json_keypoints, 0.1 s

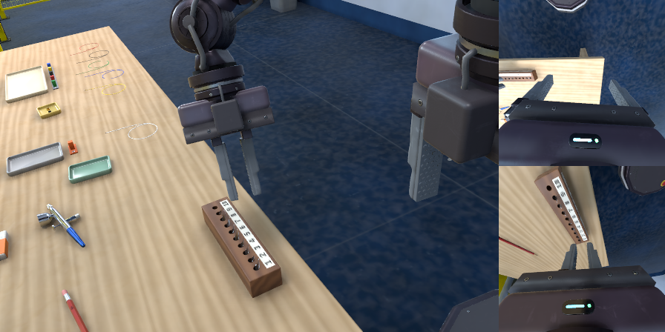R 633 -98 114, 2 43 -90, -99 15 5, 19. L 542 187 237, 0 0 -100, 0 100 0, 110. Camera 740 357 459, -21 -80 -56, -94 33 -12
{"right": {"points": [631.0, -149.5, 222.4, 652.3, -100.7, 113.1, 613.7, -94.8, 115.2]}, "left": {"points": [542.5, 186.9, 356.7, 542.3, 252.1, 236.8, 542.3, 122.1, 236.6]}}

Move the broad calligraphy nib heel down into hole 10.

{"right": {"points": [648.4, -146.5, 202.0, 666.8, -90.5, 95.7, 627.6, -90.2, 96.3]}, "left": {"points": [542.4, 187.2, 356.6, 542.3, 252.3, 236.7, 542.3, 122.3, 236.6]}}
